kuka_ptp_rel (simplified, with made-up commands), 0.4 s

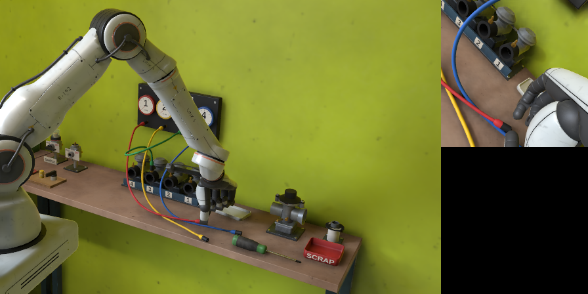R joints 41 39 106 -95 -31 73, 583 -309 20, 1 0 -100, 100 9 1, 11, tips 25 43 154, 25 90 157, 9 61 106, -14 57 94, -30 56 85. Torso joints 576. Base. Camera -765 -673 724, 92 23 -32, 27 -96 7

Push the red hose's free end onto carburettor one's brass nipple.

PTP_REL {A1 -1.51, A2 -0.39, A3 2.30, A4 4.85, A5 2.37, A6 -6.53}
GRIP(3.1)
SET_thumb({thumb_x -0.1, thumb_y 5.4, thumb_z 1.0})
SET_index({index_x 0.0, index_y -5.9, index_z 0.1})
